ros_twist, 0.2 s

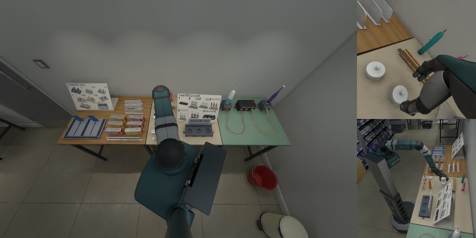R 433 -467 83, 0 0 -100, 61 -79 0, 60, tips 15 9 124, 24 84 125, 6 85 125. Base. Head -64 57. Camera -29 110 1098, 24 -48 -84, -90 -44 0

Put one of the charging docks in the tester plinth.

twist: {linear: {x: -0.002, y: 0.004, z: -0.042}, angular: {x: 0.00, y: 0.00, z: 0.00}}
gripper: {position: 0.060}
thumb: {thumb_x: 0.000, thumb_y: 0.000, thumb_z: 0.000}
index: {index_x: 0.000, index_y: 0.000, index_z: 0.000}
middle: {middle_x: 0.000, middle_y: 0.000, middle_z: 0.000}
cmd_vel: {linear: {x: 0.000, y: 0.000}, angular: {z: 0.00}}
head: {pan: 0.00, tilt: 0.00}
